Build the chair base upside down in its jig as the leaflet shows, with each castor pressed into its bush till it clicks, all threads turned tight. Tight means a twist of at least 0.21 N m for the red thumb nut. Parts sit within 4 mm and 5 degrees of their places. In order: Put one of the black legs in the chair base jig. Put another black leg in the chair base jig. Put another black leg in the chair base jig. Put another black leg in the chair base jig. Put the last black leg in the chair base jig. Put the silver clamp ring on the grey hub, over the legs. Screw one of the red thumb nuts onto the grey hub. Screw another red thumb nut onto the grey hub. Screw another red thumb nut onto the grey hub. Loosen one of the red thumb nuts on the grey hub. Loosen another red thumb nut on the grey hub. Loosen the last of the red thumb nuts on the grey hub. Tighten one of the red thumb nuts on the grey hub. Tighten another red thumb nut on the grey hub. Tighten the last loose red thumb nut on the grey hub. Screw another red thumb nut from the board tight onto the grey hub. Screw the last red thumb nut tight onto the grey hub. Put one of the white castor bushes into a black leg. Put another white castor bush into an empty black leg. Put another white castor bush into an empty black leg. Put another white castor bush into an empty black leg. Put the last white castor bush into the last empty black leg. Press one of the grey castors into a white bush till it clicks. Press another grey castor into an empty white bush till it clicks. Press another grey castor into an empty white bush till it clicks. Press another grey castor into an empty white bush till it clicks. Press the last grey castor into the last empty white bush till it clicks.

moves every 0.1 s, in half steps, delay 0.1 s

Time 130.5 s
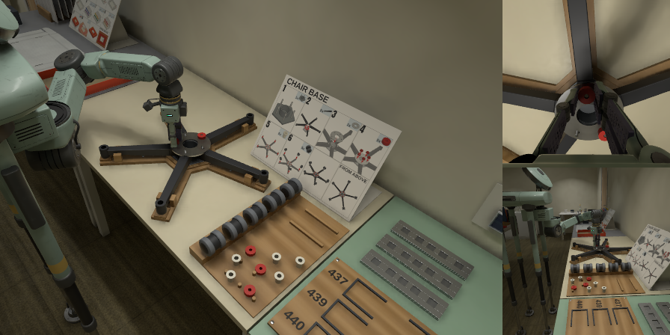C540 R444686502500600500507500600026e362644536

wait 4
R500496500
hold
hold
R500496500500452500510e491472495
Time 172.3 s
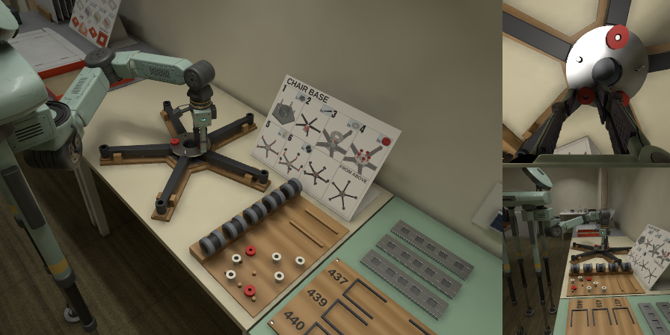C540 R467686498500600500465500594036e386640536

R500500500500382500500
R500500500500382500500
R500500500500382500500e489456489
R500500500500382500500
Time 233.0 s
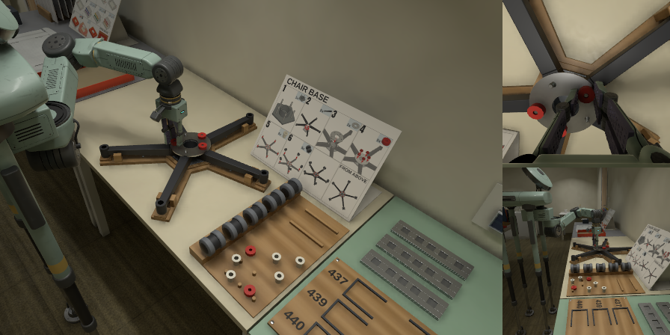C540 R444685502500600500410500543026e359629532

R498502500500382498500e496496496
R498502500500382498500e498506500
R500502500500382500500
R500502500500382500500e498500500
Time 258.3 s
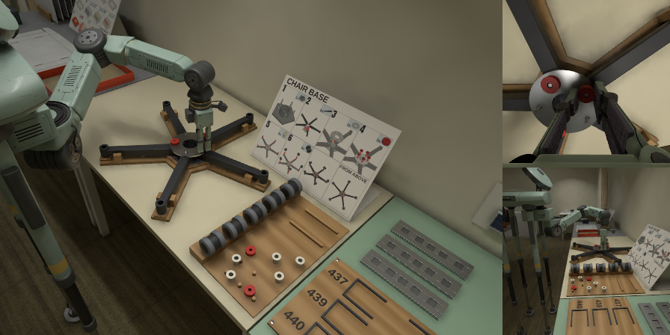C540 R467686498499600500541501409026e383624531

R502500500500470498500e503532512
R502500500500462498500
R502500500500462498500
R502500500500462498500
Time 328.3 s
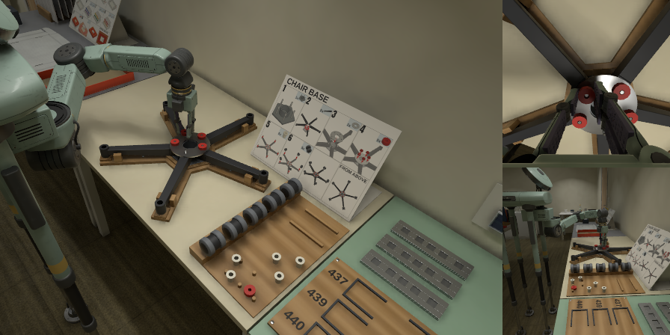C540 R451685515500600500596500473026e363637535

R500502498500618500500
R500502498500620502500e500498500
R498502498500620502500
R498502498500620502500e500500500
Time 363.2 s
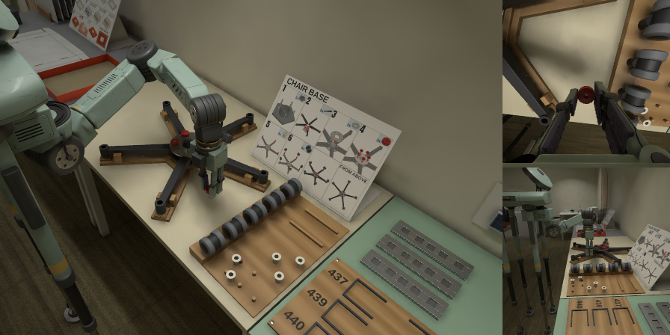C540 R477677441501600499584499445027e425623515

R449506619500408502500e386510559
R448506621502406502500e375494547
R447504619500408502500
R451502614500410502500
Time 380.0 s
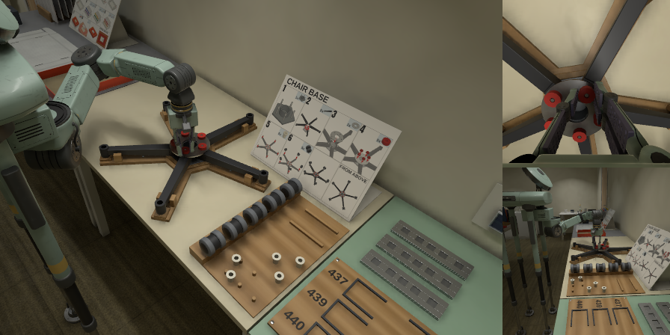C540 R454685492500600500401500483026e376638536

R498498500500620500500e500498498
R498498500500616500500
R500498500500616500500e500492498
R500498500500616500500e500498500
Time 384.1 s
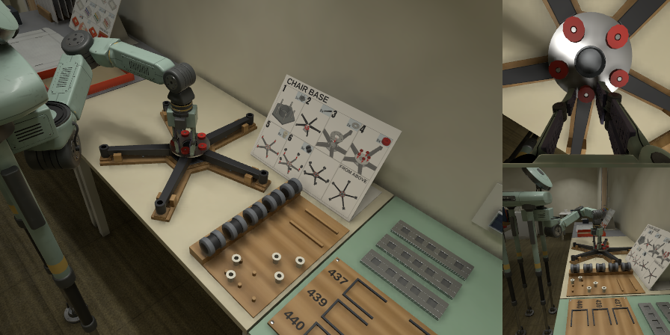C540 R454685492500600500600500506034e373626533

R500500500500482500500
R500500500500544500500
R502500500500590500500e508544517
R502500500500614500500
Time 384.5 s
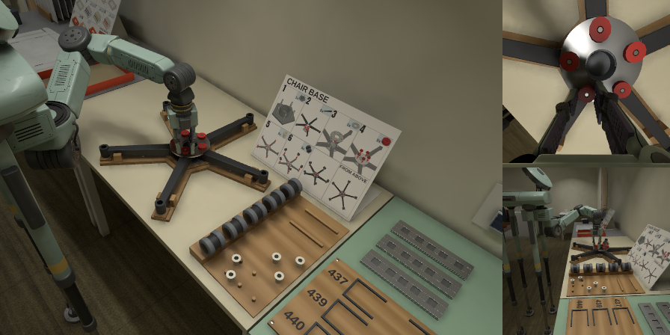C540 R454685491500600500595500531027e373623532

R502500500500616500500
R502500500500618500490
R502500500500618500500
R502500500500620500500
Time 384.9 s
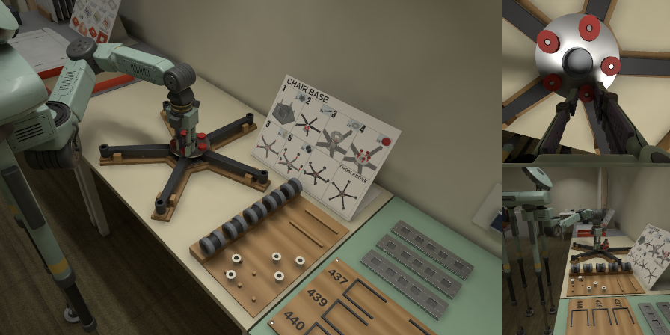C540 R453685492500600500589500455026e375633535

R502500500500618500500e504516504
R502500500500618500500
R502500498500618500500e498496500
R502500498500618500500e500498500
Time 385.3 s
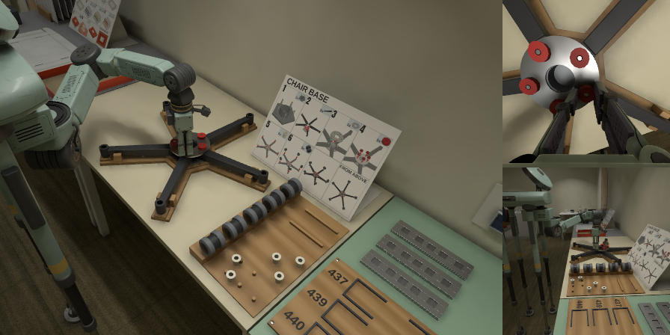C540 R453685492500600500526500404026e376638536

R502500498500618500500e500492498
R502500498500620500500e500498500
R500500498500620500500e500506502
R500500498500620500500e500498500
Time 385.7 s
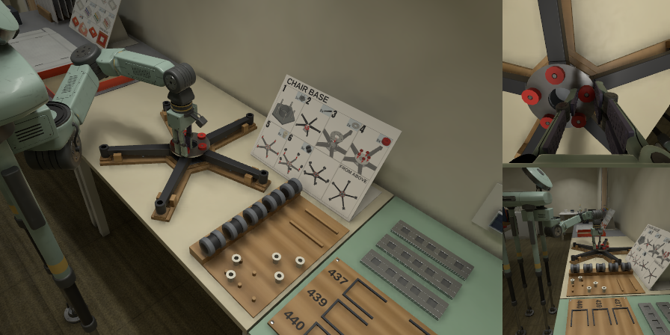C540 R454685492500600500438500421026e376638536

R500500498500618500500
R500500498500620500500e500492498
R500500498500620500500
R500500498500618500500e500494498
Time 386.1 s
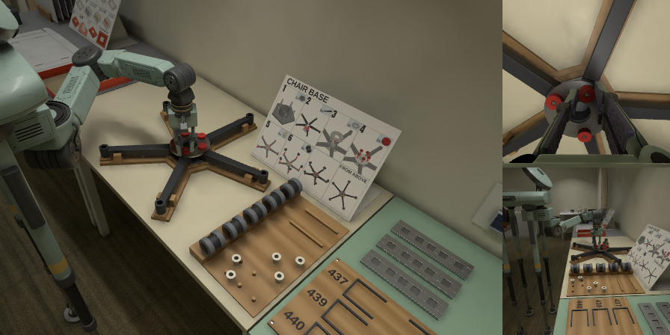C540 R454685492500600500401500483026e376638536

R500498498500620500500e500500500
R498498498500616500500e500502500
R498498500500620500500e500496498
R498498500500620500500
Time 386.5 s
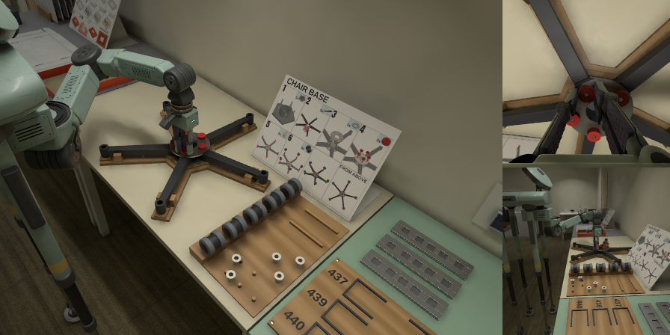C540 R454685492500600500428500569026e376638536

R498498500500618500500
R500498500500618500500
R500498500500608500500
R500498500502572500500
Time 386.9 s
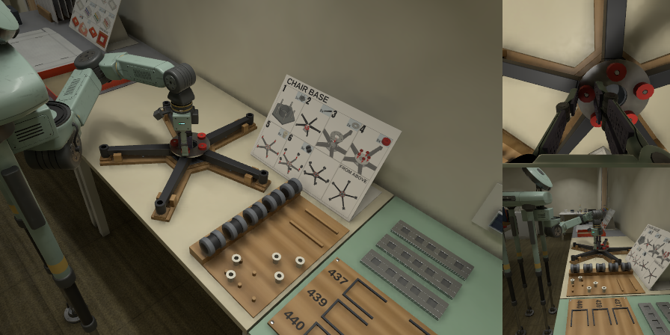C540 R454685491500600500503500600026e378643537

R500498500502528500500
hold
hold
R500498502500454500510e492476497
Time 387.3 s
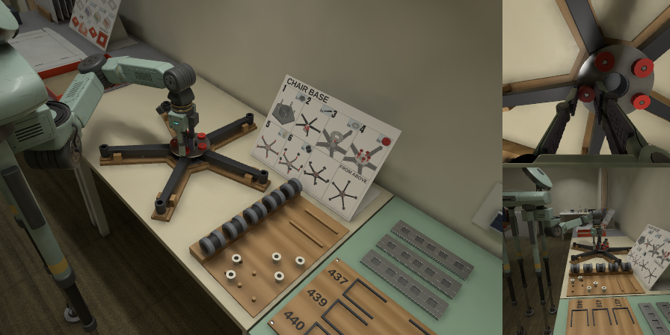C540 R454685491500600500534500594026e379646537

R500498502500408500508
R500498502502382500500
R500500500500380500500
R500500500500382500500
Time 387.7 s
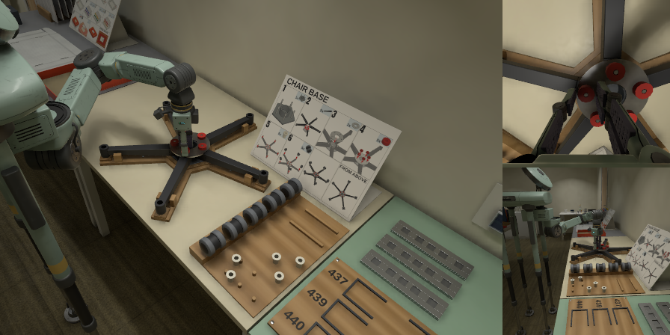C540 R454685492500600500483500599034e377640536

R500500500500382500500
R500500498500382500500
R498500500500382500500
R498500500500384500500
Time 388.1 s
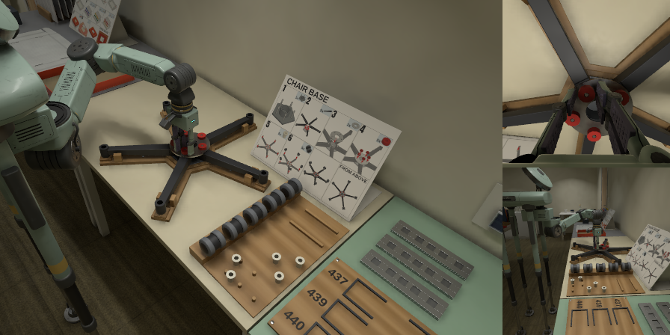C540 R454685492500600500415500553034e375631534

R500500500500382498500e493478493
R500500500500384498500e496490496
R500500500498382498500e500504500
R500500500498384500500e498494498
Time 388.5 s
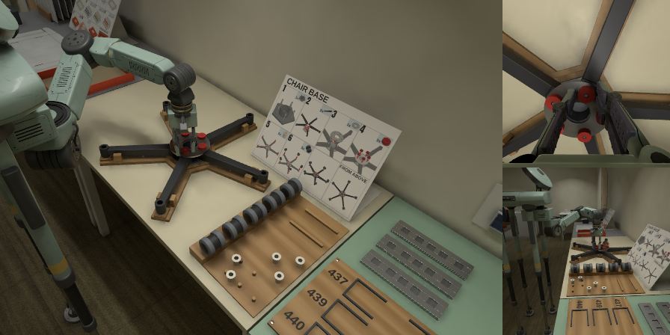C540 R454685491500600501401500483034e373626533

R500500500500382500500e502504502
R500500500500382500500e500496498
R500500500500382500500e500506502
R500498500500382500500e498494498
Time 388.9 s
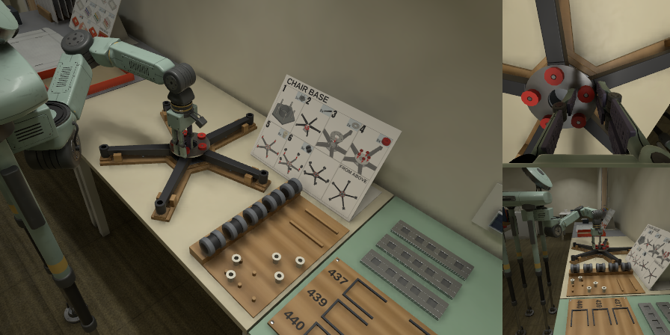C540 R454685491500600500455500411034e373625533

R500498500500382500500e502506502
R500500500500382500500e500496498
R500502500500382500500e500504502
R500500500500380500500e500500500
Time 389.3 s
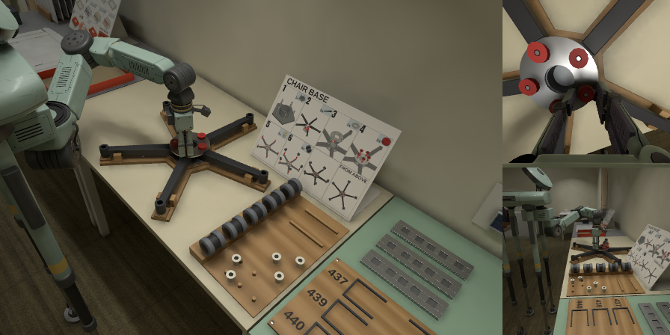C540 R454685492500600500535500406034e373626533

R500500500500380500500e502508502
R500500500500382500500e498500500
R500500500500384500500e502504502
R500500500500382500500
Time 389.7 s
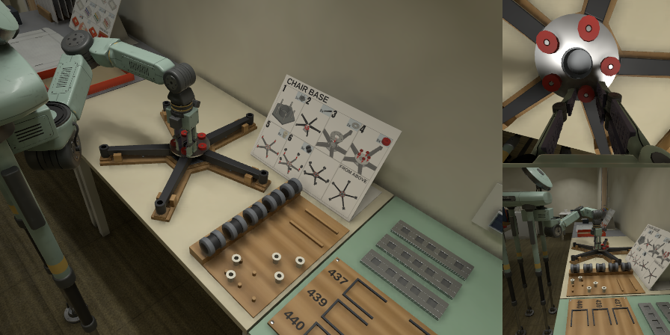C540 R454685492500600500593500464034e373626533

R500500500500390500466e500500500
R500500500500430500500e502512504
R500500500500482500500
R500500500500542500500
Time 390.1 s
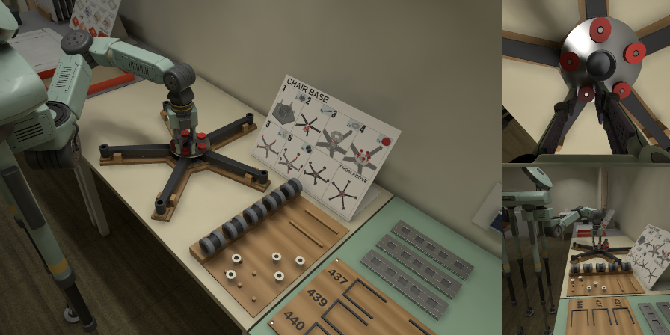C540 R454685492500600500595500531030e373626533

R500500500500588500500e510540513
R500500500500610500500
R500500500500614500500
R502500500500614500500
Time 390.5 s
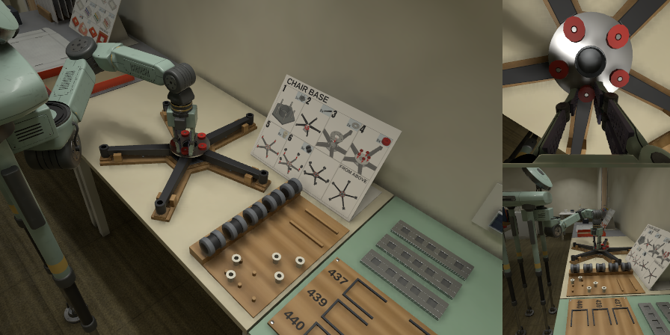C540 R454685492500600500599500486027e375633535

R502500500500614500500e507524505
R502500500500612500500e502508502
R502500500500614500500e502506502
R502500500500612500500e500496500
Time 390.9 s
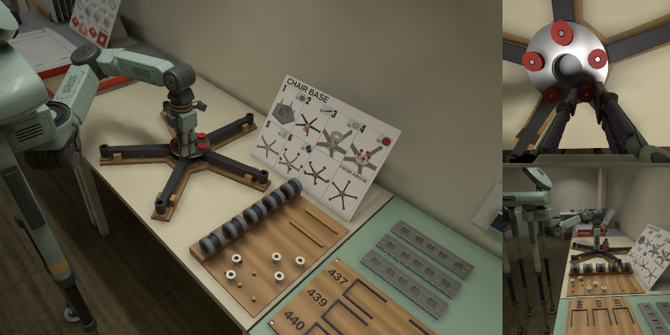C540 R454685492500600500558500418026e376638536

R502500500500614500500
R502500500500612500500e500500500
R502500500500614500500e500498500
R502500498500614500500e500498500
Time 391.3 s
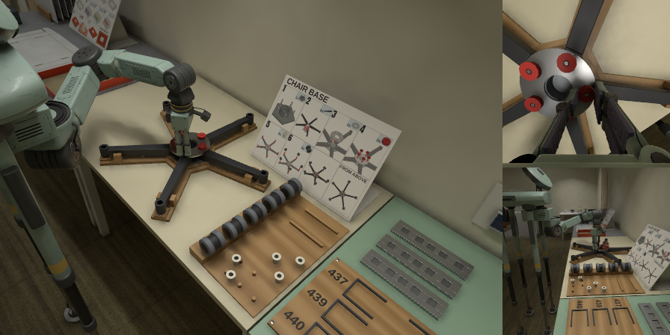C540 R454685492500600500482500402026e376639536

R502500498500614500500e502492498
R500500498500614500500
R500498498500612500500e500492498
R500498498500614500500e500498500
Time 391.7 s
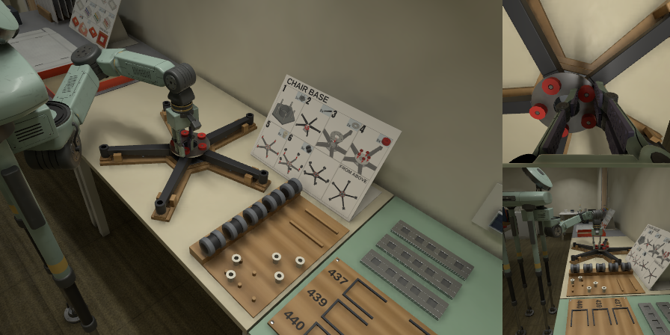C540 R454685492500600500417500445026e376638536

R500498498500614500500e498492498
R500498498500612500500e500500500
R500498498500612500500
R500498500500616500500e500500500
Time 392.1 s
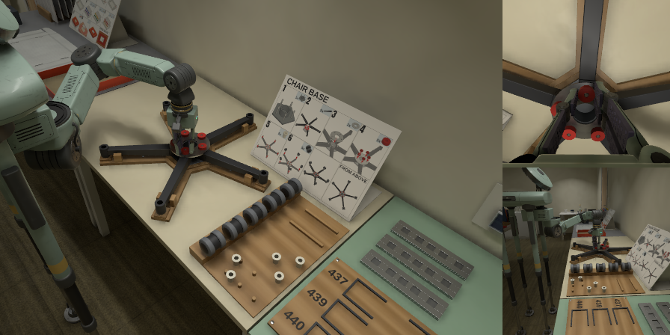C540 R454685492500600500402500521026e376638536

R500498502500616500500e502496498
R502498502500614500500e498490498
R502498502500616500500e500496500
R502500500500618500500
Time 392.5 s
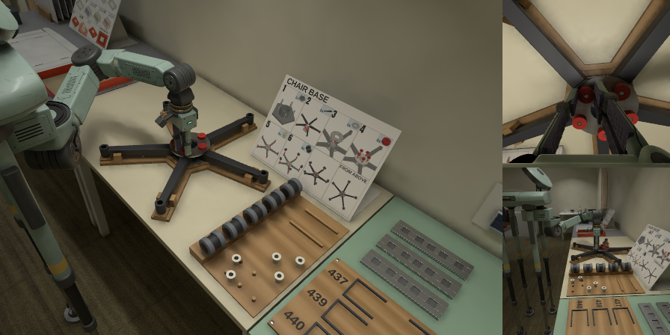C540 R453685492500600500446500584027e376638536

R498498500500612500500
R500500502500588498500
R502500500500562498500
R502500500500536500500
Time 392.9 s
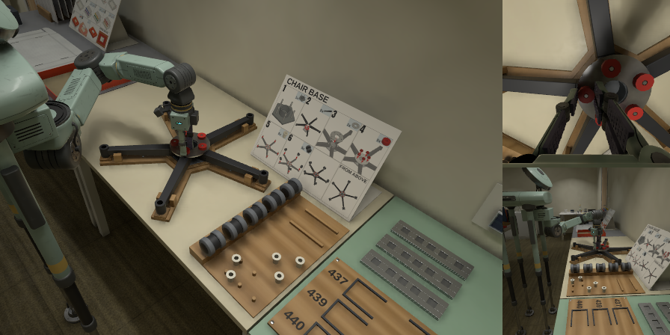C540 R453685492500600500517500599027e377643537

R500500500500524500500
hold
hold
hold
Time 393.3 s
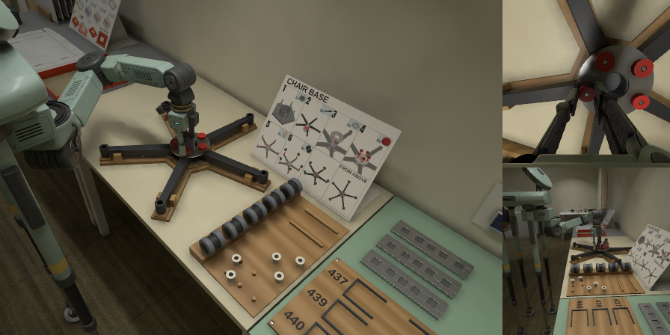C540 R454685491500600500534500594026e378644537

R498500502500502500510
hold
hold
R500500500
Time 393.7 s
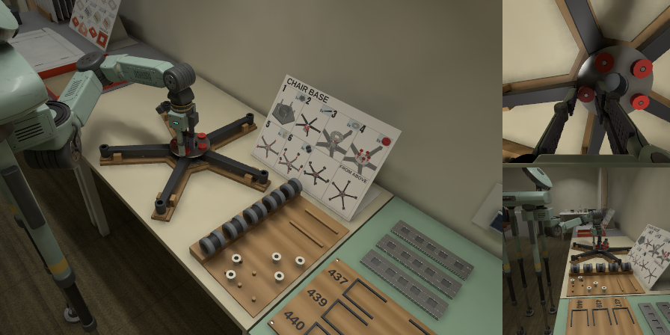C540 R454685492500600500534500594031e378645537

hold
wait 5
R500502500
hold
hold
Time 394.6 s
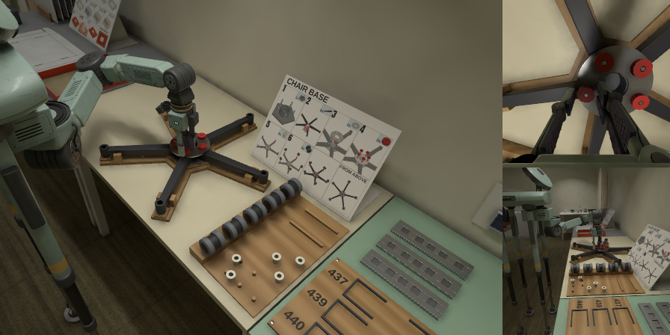C540 R454685492500600500534500594036e378645537

hold
R500488500
R502476498500500500497
R505462489500502500500
R511458475500504500500
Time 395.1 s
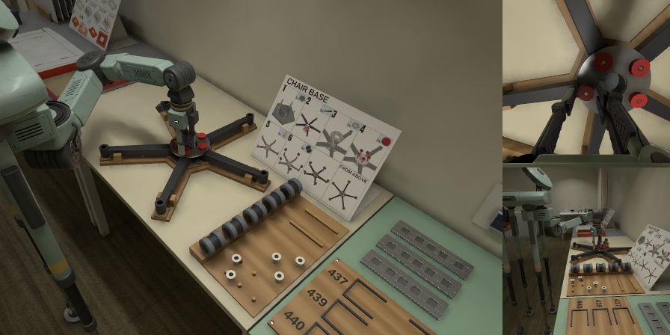C540 R454683492500600500534500594036e378643537

R524470445502508500500
R539488415500512502500
R548498394500514502500e604470476
R553500383500516500500e616468462
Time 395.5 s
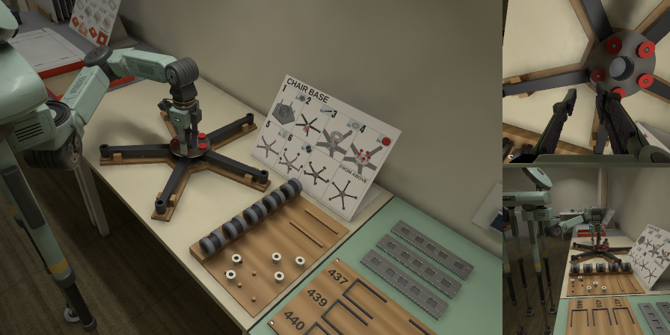C540 R458677481500600500539500592033e389638535

R553500381500518498500e616472454
R554500379498518498500e616478444
R556500379498516498500
R556500377500516500500
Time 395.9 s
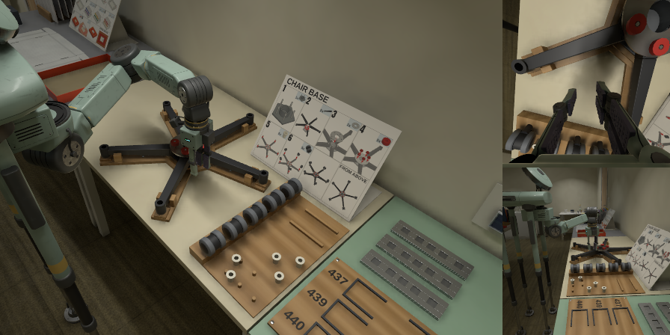C540 R469677457500600500550500587033e413632526

R554500377500518500500
R554500377498518498500
R556502377498518498500
R556500379498518498500
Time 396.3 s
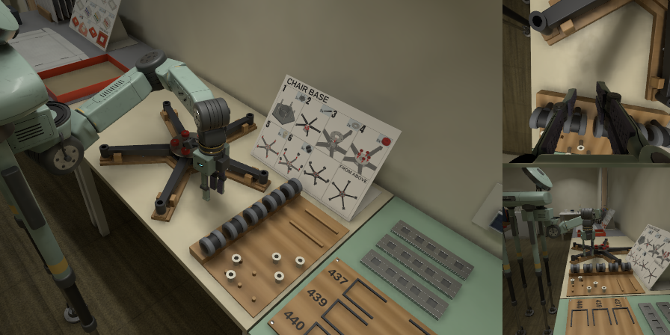C540 R481677432499600501560500580033e436629509

R556500377500518498500
R555502381500516498500
R547504400500514498500
R537510421498512498500
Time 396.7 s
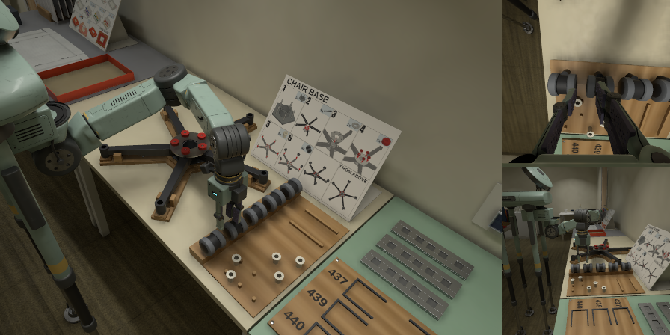C540 R492677407499600501570500572033e452628487

R523530455
R512550479
R506552495
R502536500
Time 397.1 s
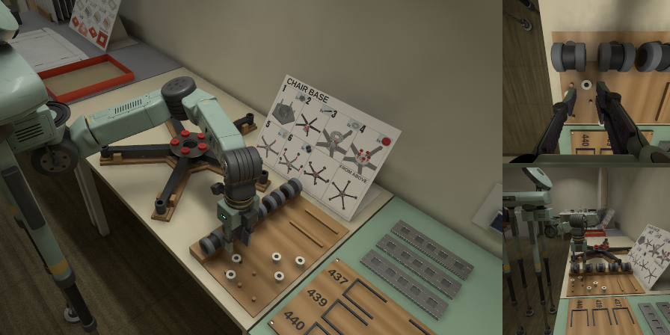C540 R497683396499600500573500568033e458632476

R500516500
hold
hold
R500500502
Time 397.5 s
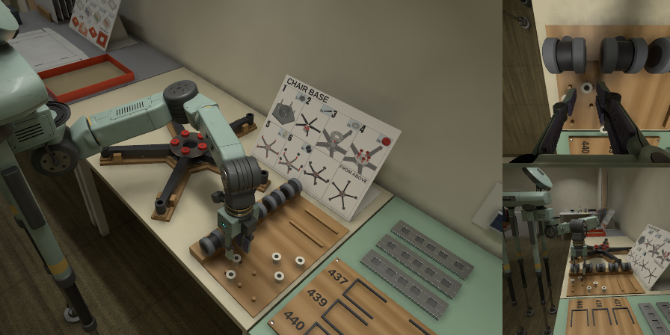C540 R497687395500600500573500568033e458634476

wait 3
R500506500
R502514500
R502528500
R500536498
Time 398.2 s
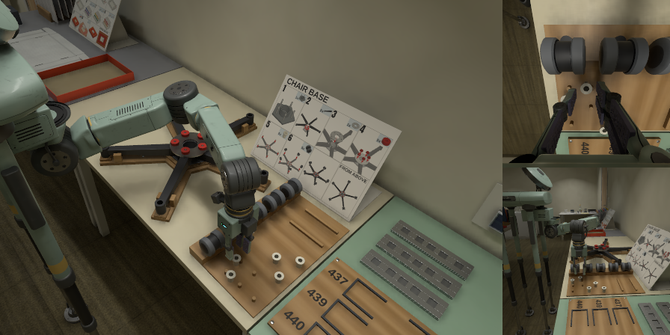C540 R497689396500600500573500568033e458635477

R500532498
R500520500
hold
hold
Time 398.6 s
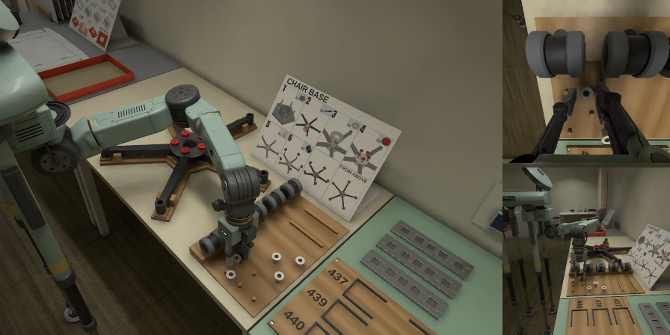C540 R497694395500600500573500568033e459638477

R500500500
R500500500500502500487
hold
hold
hold
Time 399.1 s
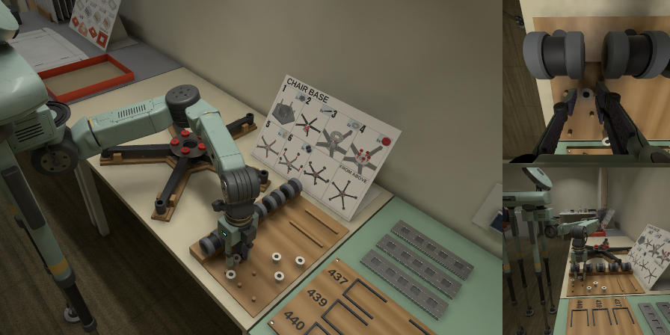C540 R497695395500600500574500567029e459638477

hold
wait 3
R500490500
R500476500
R500446500
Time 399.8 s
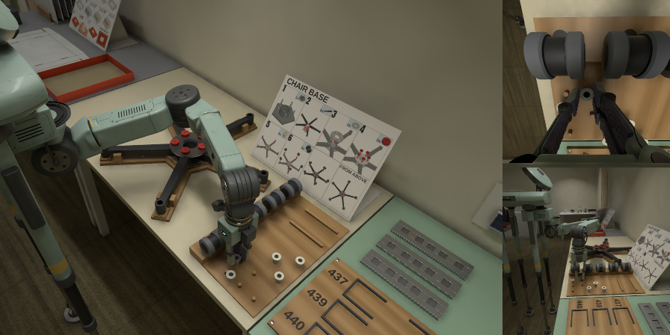C540 R497695395500600500574500567022e459637477

R500422502500498500500
R493408513500496500500
R485418530500490500500
R471442564500480498500e462460559
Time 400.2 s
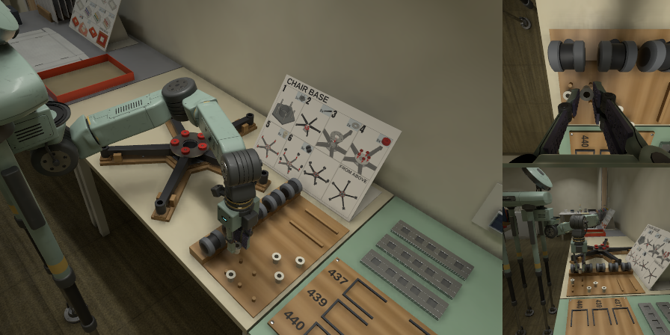C540 R497680396500600500573500568022e457631477

R456472592500470498500
R451492616498464498500
R452498624498462498500
R455500632498460498500
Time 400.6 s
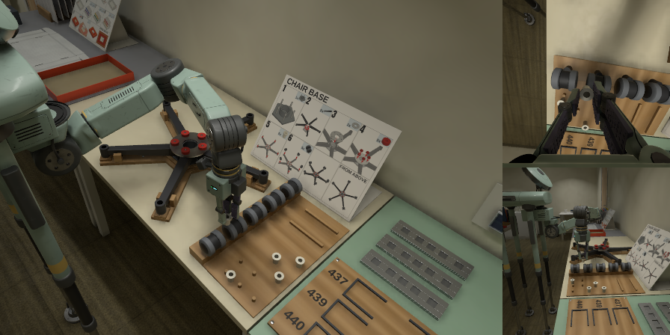C540 R489672413502600499559499581022e447625493

R461502629500460500500
R469502628500458500500
R474502628500458500500
R480504627500458498500
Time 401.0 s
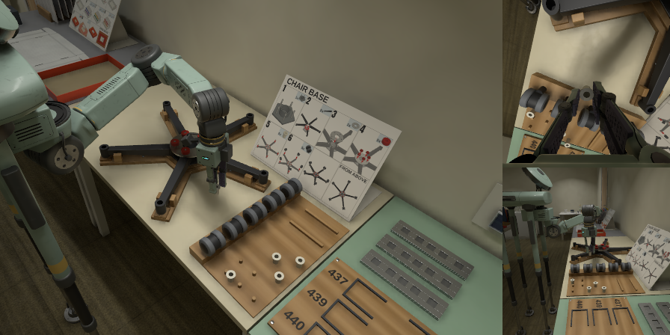C540 R481672440504600499533500594022e428626514

R489506628500460498500e406506555
R495506629500458498500
R500506625500460498500
R509508628502458498500
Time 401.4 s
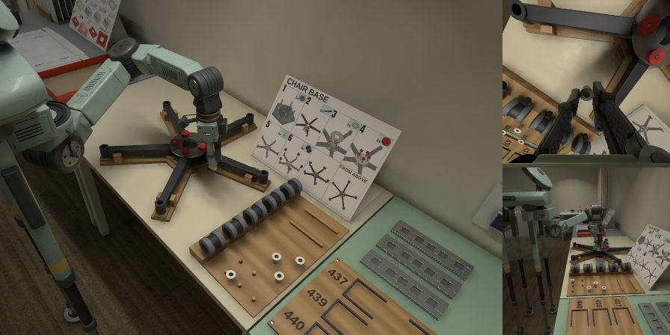C540 R478673463506600499509500600022e408627527

R515508627502460498500
R521508626502460498500
R527508628504458496500
R535510627504458496500
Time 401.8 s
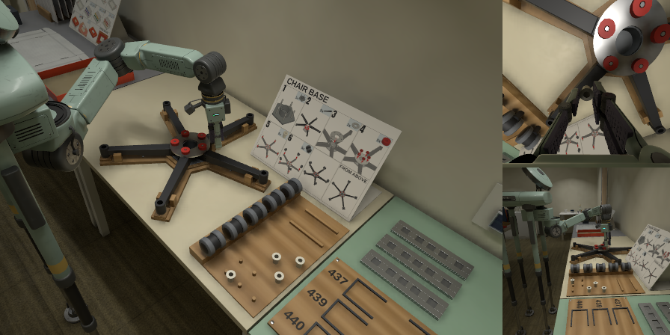C540 R481675492508600501476501597022e397630531

R541510624504460498500
R546508623504460498500
R552506621504460496500
R560506622504458496500
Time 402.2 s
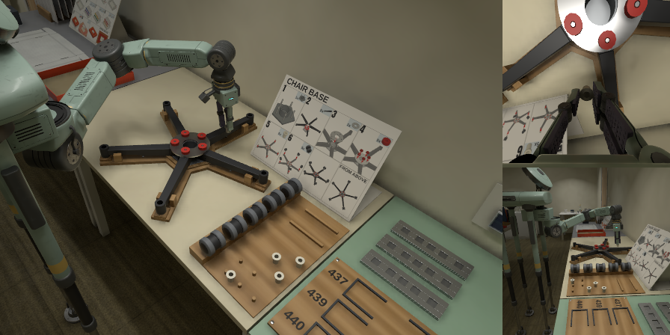C540 R487676515509600505452500588022e396631532

R566506621504460496500
R567504609504464498500
R556502588506470497500
R541500558506480497500
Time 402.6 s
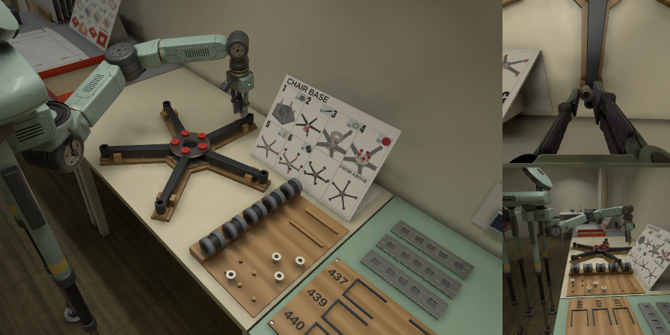C540 R500677542508599508427500569022e407633529

R526500531504490498500
R513500509502496498500
hold
hold
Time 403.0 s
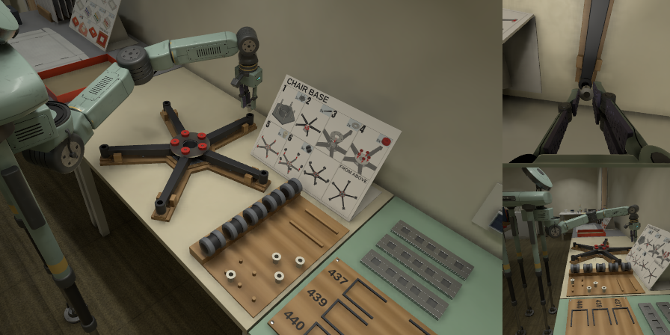C540 R506677551508599510420500561022e414633526

hold
hold
hold
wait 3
R500504500500500498500
